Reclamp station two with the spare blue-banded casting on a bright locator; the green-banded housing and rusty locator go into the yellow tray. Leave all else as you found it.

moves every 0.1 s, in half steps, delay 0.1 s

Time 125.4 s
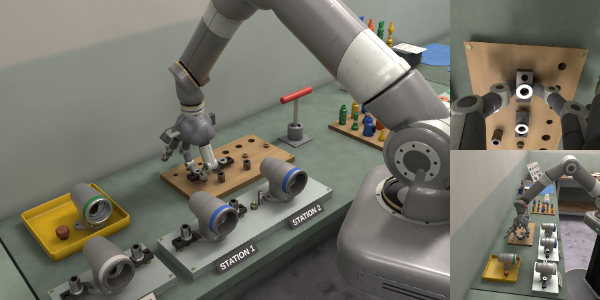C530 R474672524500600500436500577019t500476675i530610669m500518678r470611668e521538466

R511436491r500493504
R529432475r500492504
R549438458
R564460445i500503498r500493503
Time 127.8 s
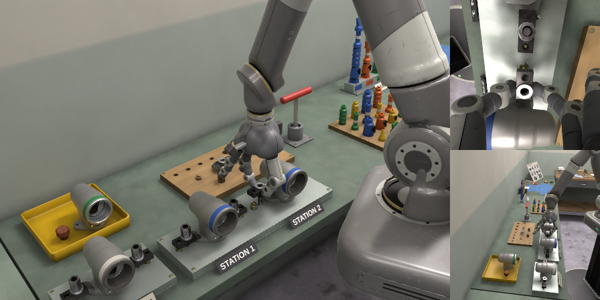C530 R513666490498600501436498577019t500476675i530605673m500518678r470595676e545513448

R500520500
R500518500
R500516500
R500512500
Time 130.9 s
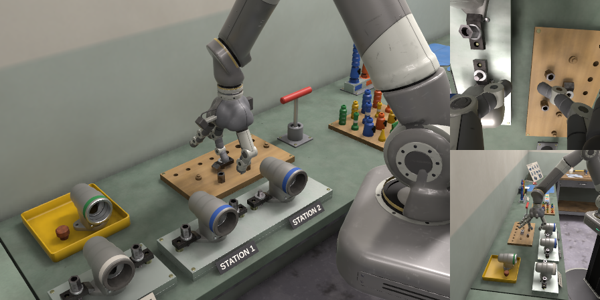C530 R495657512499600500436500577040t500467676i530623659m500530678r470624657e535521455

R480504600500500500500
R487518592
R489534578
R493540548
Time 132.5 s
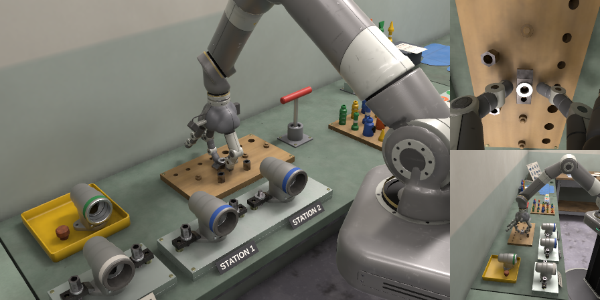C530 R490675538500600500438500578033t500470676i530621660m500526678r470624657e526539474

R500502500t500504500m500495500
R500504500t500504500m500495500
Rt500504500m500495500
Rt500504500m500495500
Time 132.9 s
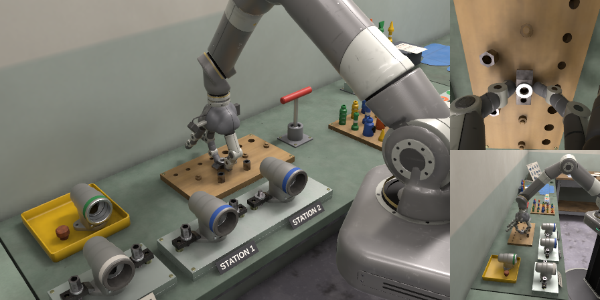C530 R490675538500600500438500578024t500474676i530621660m500522678r470624657e526539474

Rt500499500m500498500
Rt500504499i500503498m500492497r500498502
Rt500509496i500499501m500484493r500494505
Rt500514495i500494504m500478491r500493506
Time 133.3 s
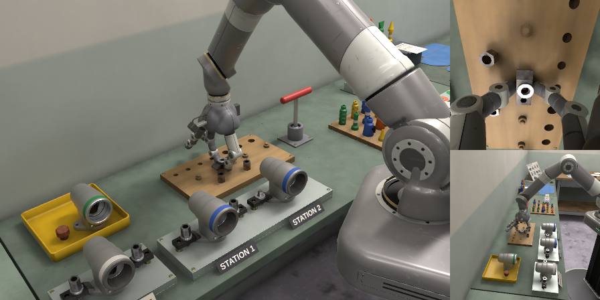C530 R490675538500600500438500578021t500475676i530622660m500519678r470624658e526539474

Rt500514495i500492506m500480492r500493506
R500490500i500492506r500492506
R500474500i500492505r500492506
R501456499i500492505r500492506
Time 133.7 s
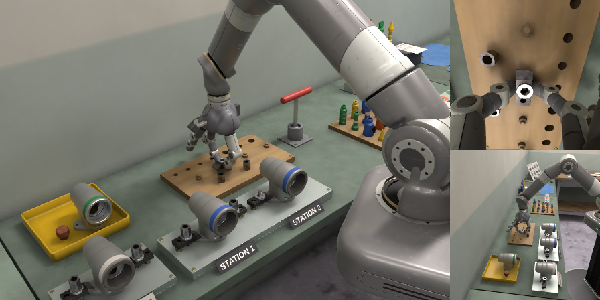C530 R490673538500600500438500578019t500476675i530612667m500518677r470613666e526538473

R504442498i500492505r500492505
R521436498i500492505
R545434496i500492505r500498501
R568444496i500492504r500496502
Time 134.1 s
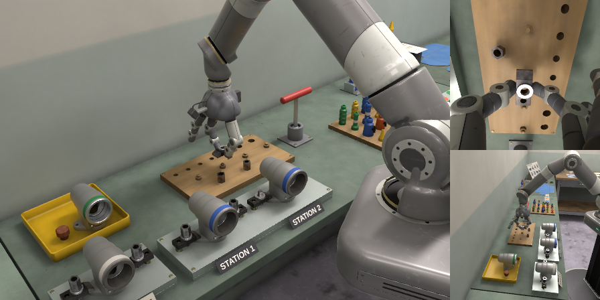C530 R495660537500600500438500578019t500476675i530602673m500518677r470605671e532530468

R586468494r500495503
R596488489
R597498485i500497501r500496502
R594498474
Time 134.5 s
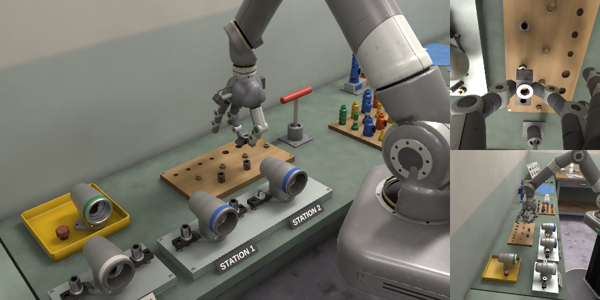C530 R515656535499600500438499578019t500476675i530597675m500518677r470601674e543522465

R587498461
R577500446r500498501
R566500431500498497500
R556506427
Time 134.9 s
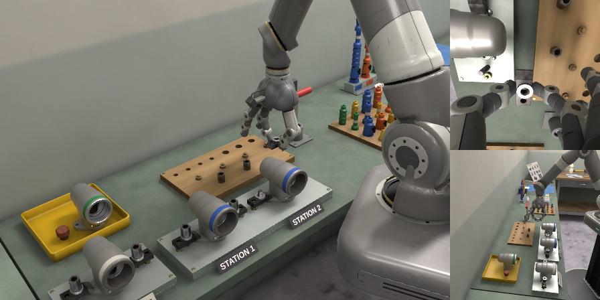C530 R531656525499600500437499578019t500476675i530595676m500518677r470599675e552515458

R545518430
R531528447
R516534471
R507526490
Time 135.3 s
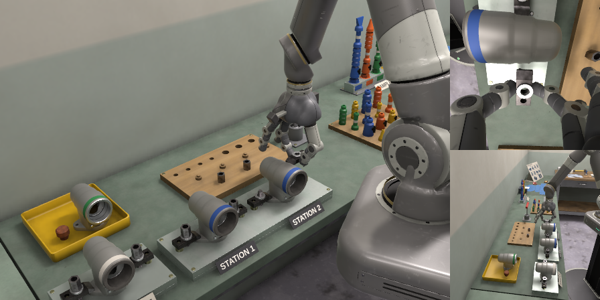C530 R540660512500600501437500578019t500476675i530595676m500518677r470598675e555513455

R503514497
R500502500
hold
hold
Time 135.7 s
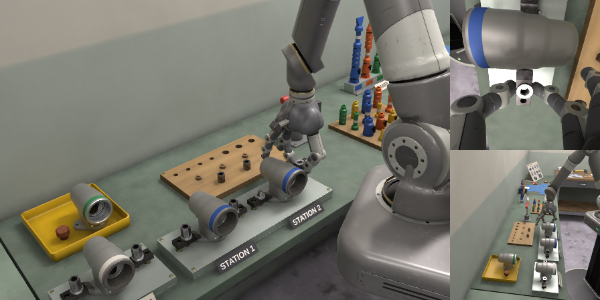C530 R540663511501600500437500578019t500476675i530595676m500518677r470598675e554513456

R500502500
R500506500501502501500
R500510500
R500514500
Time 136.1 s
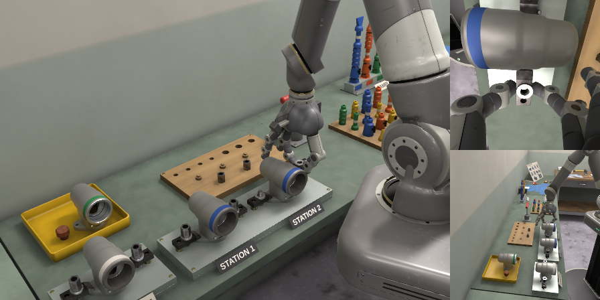C530 R540664511500600501438499578019t500476675i530595676m500518677r470598675e554514457

R500518500
R500520500
R500520500
R500518500
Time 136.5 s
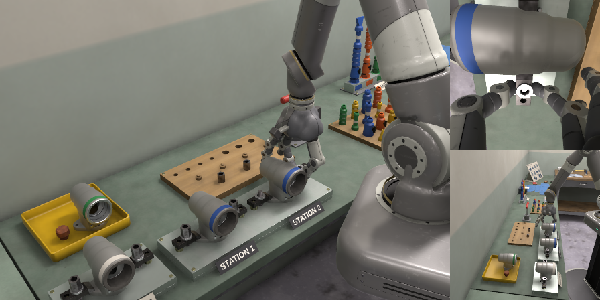C530 R540668512500600501438499578019t500476675i530595676m500518677r470598675e552516461

R500516500
R500512500
R500510500
hold
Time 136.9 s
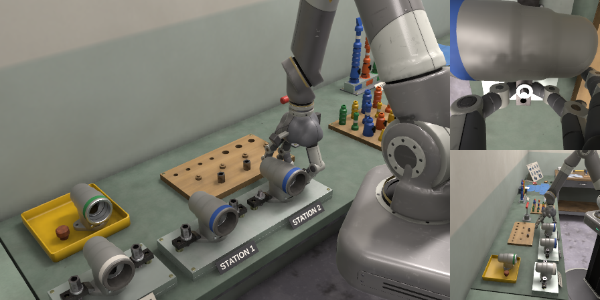C530 R540672512500600501438499578019t500476675i530595676m500518677r470598675e551517463

R500502500
hold
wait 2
Rt500507498m500490497
Rt500500499m500499500
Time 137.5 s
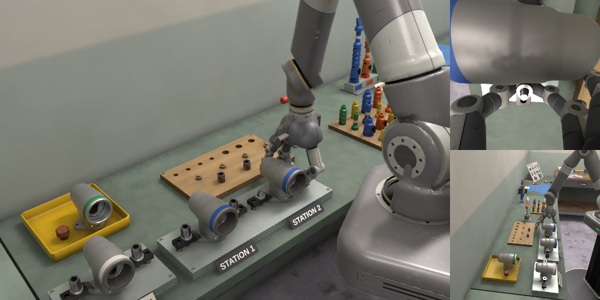C530 R540673512500600501438499578020t500476675i530595676m500519678r470598675e551517463

R500498500t500498500m500501500
Rt500497500m500502500
Rt500497500m500503499
Rt500492500i500508496m500510499r500508496
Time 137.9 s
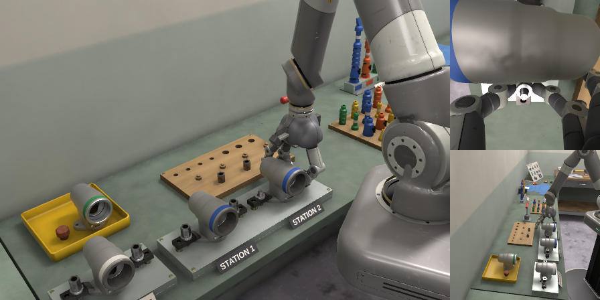C530 R540672512500600501438499578026t500472675i530595676m500522678r470598675e551517463

Rt500494500i500517491m500509500r500515491
Rt500496501i500517491r500520487
R500498500i500523484m500501501r500520485
R500484500t500504500i500514489m500494499r500512490
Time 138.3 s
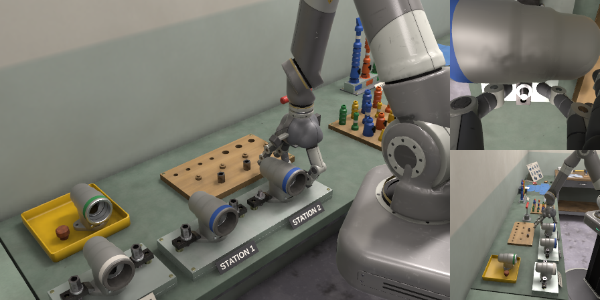C530 R540672512500600501438499578039t500467676i530614666m500530678r470617663e551517463

R500468500t500503500i500511491m500497500r500508493
R499456504t500505499i500503497m500494499r500502498
R493448513t500509498i500495504m500488497r500495505
R478448534t500501500i500501499m500502500r500501499
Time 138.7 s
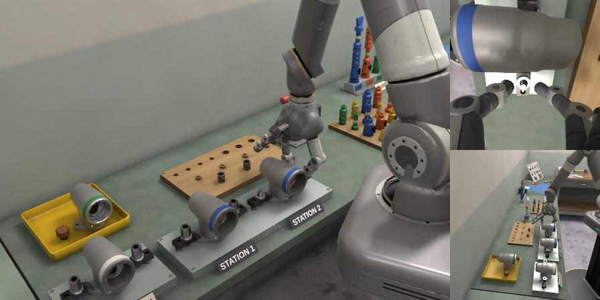C530 R539662514500600501438499578023t500474675i530621660m500520676r470621660e554513457

R463454556m500505501
R449472571
R438490571497498500500
R423500551
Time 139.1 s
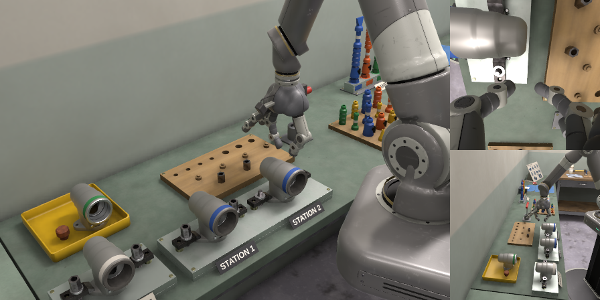C530 R529656527500600500437500578032t500472676i530624657m500527678r470625657e550517461

R412502526
R408500498
R406500477
R407502467
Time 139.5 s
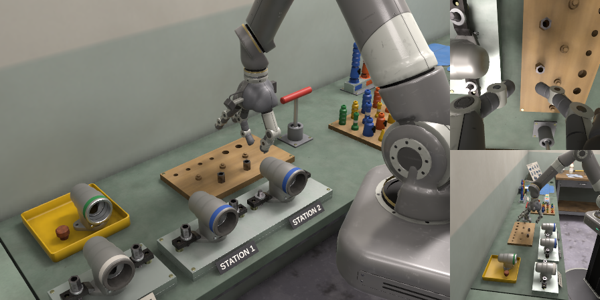C530 R509657528500600499437501578032t500472676i530625657m500527678r470625657e541521462

R411506465501498501500
R420518468
R434532473
R461538485
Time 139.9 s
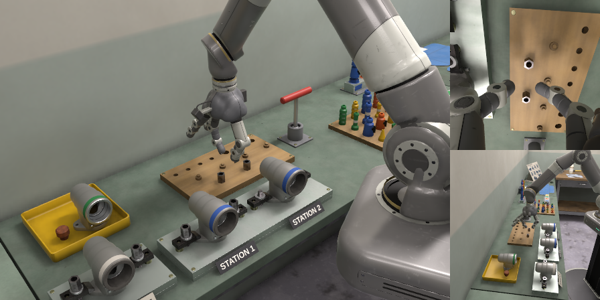C530 R491661521500600500436500577032t500472676i530625657m500527678r470625657e532525460

R483536495
R499522499
hold
hold
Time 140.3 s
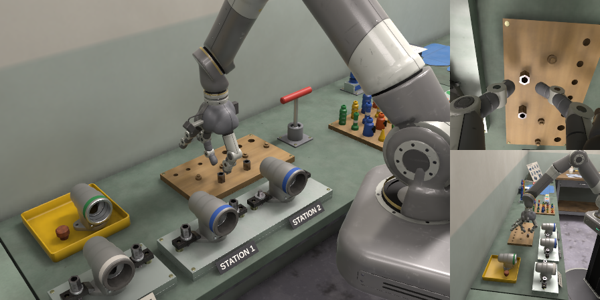C530 R489666520500600500436500577032t500472676i530625657m500527678r470625657e530528462

R500498500
R500502500
R500520500
R500536500
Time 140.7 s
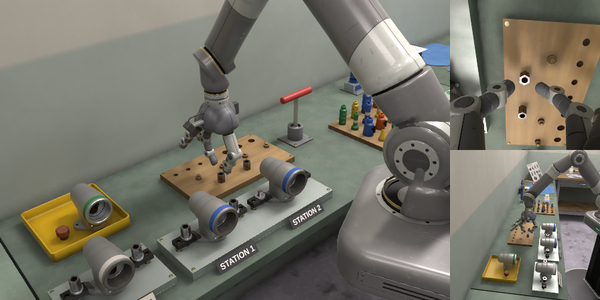C530 R489667520500600500436500577032t500472676i530625657m500527678r470625657e529528463

R499540501
R499532501t500504500m500496500
R500518500
R500506500t500504500m500496500
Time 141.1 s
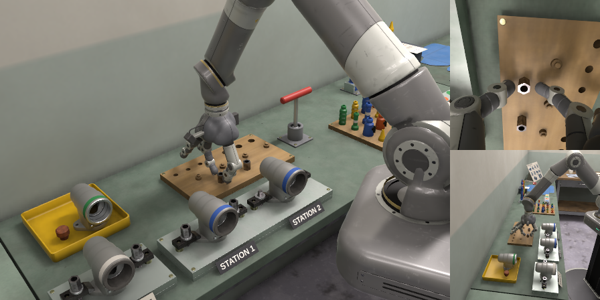C530 R489674520500600500436500577028t500474676i530625657m500525678r470625657e526532465

R501502499t500504500m500496500
R501502499t500504500m500496500
R500502500t500504500m500496500
R500502500t500504500m500496500
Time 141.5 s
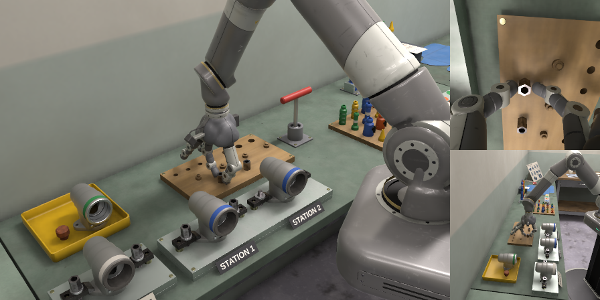C530 R489675520500600500436500577019t500478676i530625657m500520678r470625657e526532466

R500502500t500504500m500496500
Rt500499500m500499500
Rt500504498i500497502m500492497r500497503
Rt500509496i500493506m500484493r500493506
Rt500514495i500493506m500479491r500493506
